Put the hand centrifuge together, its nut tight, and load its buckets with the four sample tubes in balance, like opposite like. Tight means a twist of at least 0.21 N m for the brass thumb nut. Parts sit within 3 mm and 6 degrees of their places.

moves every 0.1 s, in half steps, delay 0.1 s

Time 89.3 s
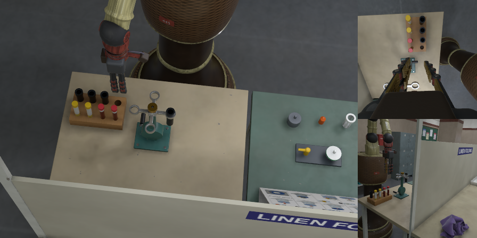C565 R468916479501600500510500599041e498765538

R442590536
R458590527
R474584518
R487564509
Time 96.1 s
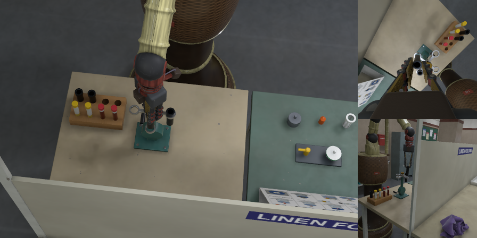C565 R494898442500600500444500583026e512766526

hold
hold
R498504504
R496512505499500498500
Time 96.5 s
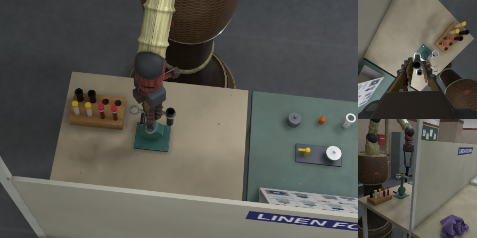C565 R494898442500600500444500583026e512766526

R496516505
R498514504
R500518503
R500528503
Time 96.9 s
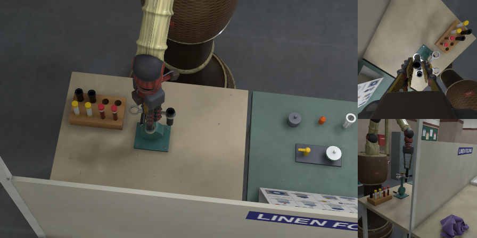C565 R493902443501600500444500583026e512767525

R499546506
R498558504
R498560504
R498554504
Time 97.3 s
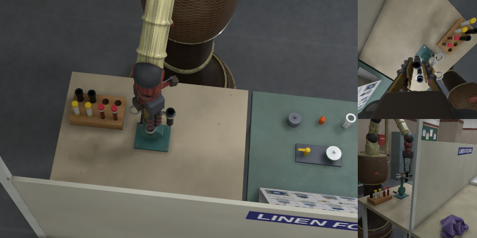C565 R494913443501600500444501583026e511772521

R498536504
R499520506
R498506504
hold
